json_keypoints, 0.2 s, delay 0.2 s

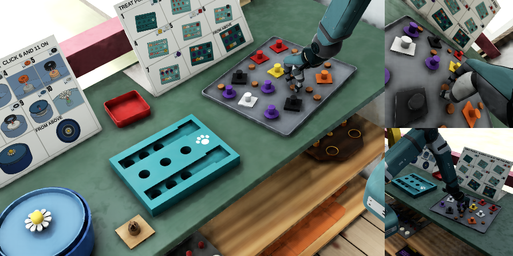R 607 -78 839, 0 0 -100, 99 -17 0, 8, tips 15 30 124, 15 63 125, 6 44 72. Camera -222 764 1785, 63 -36 -68, -57 -82 -9
{"arm": {"points": [607.8, -78.5, 958.7, 593.5, -75.8, 838.8, 621.4, -80.7, 838.7], "thumb": [15.1, 29.8, 124.3], "index": [15.3, 62.9, 125.0], "middle": [6.5, 43.6, 71.5]}}

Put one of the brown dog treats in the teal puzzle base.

{"arm": {"points": [607.8, -74.9, 984.7, 597.6, -73.0, 864.7, 617.3, -76.3, 864.6], "thumb": [15.2, 32.9, 123.8], "index": [15.3, 60.4, 124.4], "middle": [6.4, 43.4, 71.2]}}
